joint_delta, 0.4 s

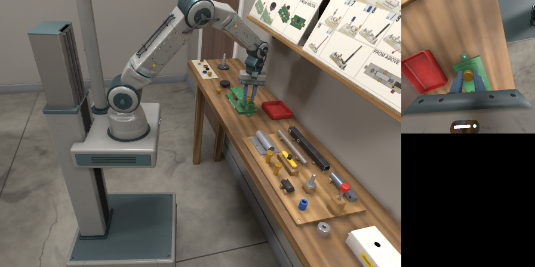R joints -1 35 26 95 -18 55 -51, 565 177 72, 0 -1 -100, -100 10 0, 23. Torso joints 446. Base. Camera 248 -942 679, 8 81 -58, 100 -6 6

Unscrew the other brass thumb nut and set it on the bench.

R581531621499410526037490 B500500500
